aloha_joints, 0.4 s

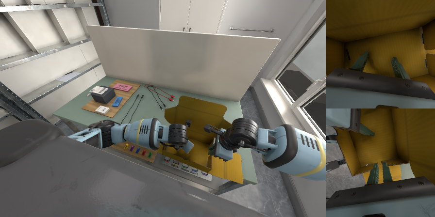R joints 82 40 -87 117 -112 78 -10, 392 -118 922, 9 15 -98, 100 -4 8, 12. L joints 59 21 -75 110 -146 87 52, 406 14 868, 33 -16 -93, -45 -89 -1, 66. Torso joints 499. Base. Camera 114 27 1425, 66 23 -71, 33 -94 0
[1.031, 0.366, -1.309, 1.913, -2.551, 1.512, 0.902, 0.60, 1.431, 0.698, -1.524, 2.044, -1.948, 1.361, -0.180, 0.11, 0.499, 0.000, 0.000, 0.000]

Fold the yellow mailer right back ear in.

[1.028, 0.356, -1.323, 1.892, -2.565, 1.513, 0.903, 0.60, 1.418, 0.677, -1.517, 1.978, -1.869, 1.367, -0.224, 0.12, 0.498, 0.000, 0.000, 0.000]
